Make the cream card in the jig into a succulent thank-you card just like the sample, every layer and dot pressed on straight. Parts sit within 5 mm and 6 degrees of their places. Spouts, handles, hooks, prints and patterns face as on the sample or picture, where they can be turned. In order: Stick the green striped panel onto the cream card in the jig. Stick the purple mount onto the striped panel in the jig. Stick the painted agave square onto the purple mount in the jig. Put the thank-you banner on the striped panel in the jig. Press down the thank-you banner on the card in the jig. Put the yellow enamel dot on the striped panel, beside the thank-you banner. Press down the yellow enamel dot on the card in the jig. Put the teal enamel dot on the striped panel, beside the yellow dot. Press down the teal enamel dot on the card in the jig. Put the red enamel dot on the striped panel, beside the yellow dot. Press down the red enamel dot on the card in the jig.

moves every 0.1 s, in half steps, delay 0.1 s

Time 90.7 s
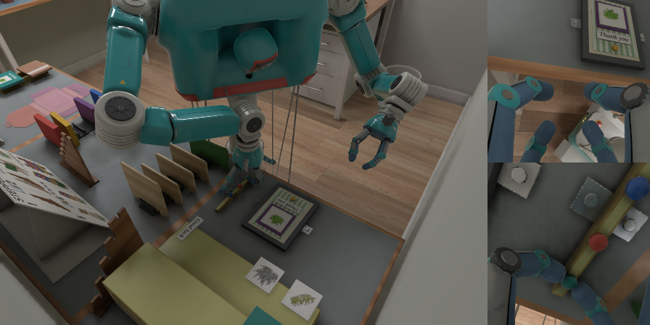C543 R499670414500600500438500579012t500488611i596500609m500513612r405500610e434599387 L570649406444565449427432493039t500526623i526500623m500474623r473500623e603644500

Rt500502498i497500503m500495497r502500502
Ri495500504r503500503
Ri495500504r503500502
Ri496500503r503500502
Ri496500503
Rt500502499i495500503r504500503
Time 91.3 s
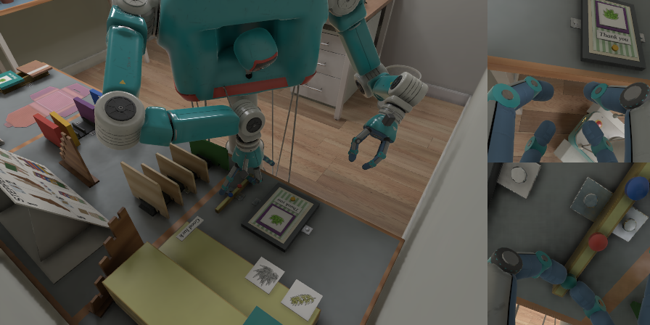C543 R499670414500600500438500579010t500488610i590500613m500511611r411500614e434599387 L570649406444565449427432493039t500526623i526500623m500474623r473500623e603644500

Ri496500503r505500503
hold
R500496502i496500502
R500494502i498500501r502500501
R500494500
